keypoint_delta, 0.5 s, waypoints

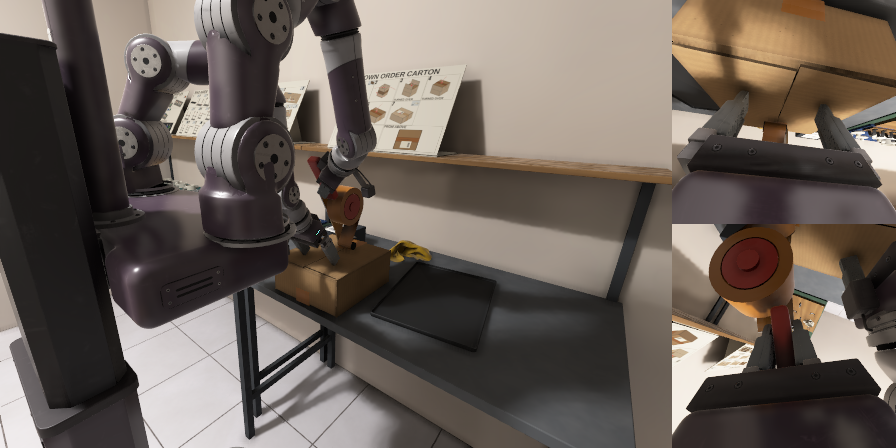R -21 160 816, -28 59 76, -53 57 -63, 26. L -38 333 784, 35 82 45, -79 0 62, 94. Base. Camera 456, 1 30 95, 100 -2 0

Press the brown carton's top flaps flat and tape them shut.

R494503495490509491501496502 L445480546501500500499500498 B500500500
